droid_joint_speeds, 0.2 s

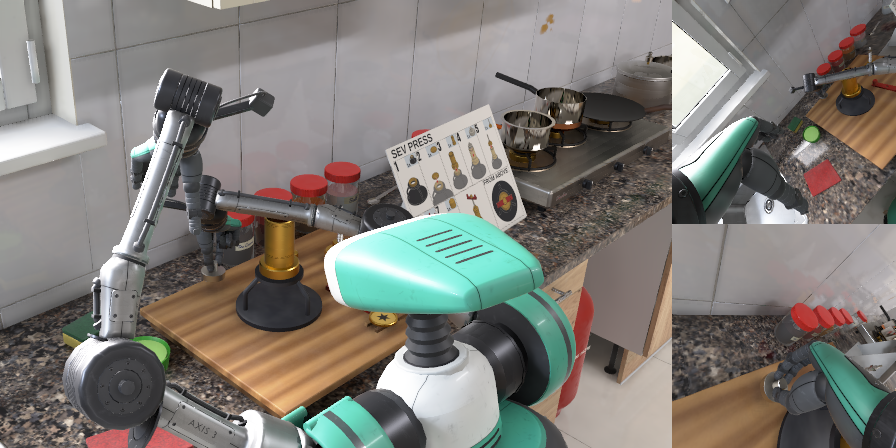R joints 117 6 -94 46 64 -96 88, 710 -102 109, 0 0 -100, 63 -78 0, 10, tips 16 34 124, 24 57 125, 6 59 125, -10 41 57, -22 41 52. L joints 155 46 -73 87 108 -110 35, 402 182 444, 0 -1 -100, -96 29 -1, 96, tips 15 12 123, 21 -106 124, 4 -106 125, -13 -107 122, -28 -104 102. Torso joints 154. Base. Camera -456 780 972, 61 -64 -47, -71 -70 4

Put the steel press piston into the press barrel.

[0.28, 0.52, 0.22, 0.81, 0.07, -0.13, -0.33, 1.00, 0.000, 0.006, -0.003, 0.000, -0.006, -0.004, -0.003, -0.004, -0.005, 0.000, 0.000, 0.000, 0.000, 0.000, 0.000, 0.00, 0.00, 0.00, -0.01, 0.00, 0.00, -0.01, 0.00, 0.000, 0.000, 0.000, 0.000, 0.000, 0.000, 0.000, 0.000, 0.000, 0.000, 0.000, 0.000, 0.000, 0.000, 0.000, -0.001, 0.000, 0.000, 0.00]
